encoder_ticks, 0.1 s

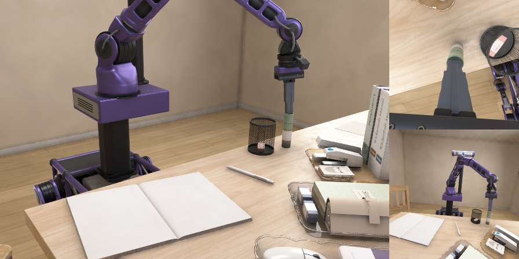R joints -22 41 22 87 -17 50 -105, 480 351 875, 6 7 -100, -45 -89 -9, 0. Torso joints 56. Camera 1202 -590 1193, -74 59 -32, 61 79 2
1794,2515,2293,3038,1853,2617,859,0,56

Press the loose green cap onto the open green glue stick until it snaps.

1806,2588,2308,2961,1877,2700,821,0,54
